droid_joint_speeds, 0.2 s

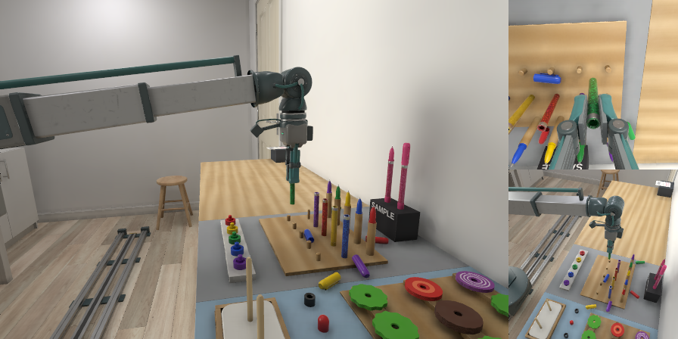R joints -6 97 197 206 0 -97 4, 903 84 961, 0 0 -100, -2 100 0, 11. Torso joints 596. Base. Camera 701 -599 1141, 14 96 -22, 99 -15 -2

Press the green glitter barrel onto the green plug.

[0.11, 0.02, -0.112, -0.113, 0.00, -0.02, -0.11, 1.00, 0.000, 0.000, 0.000, 0.00]
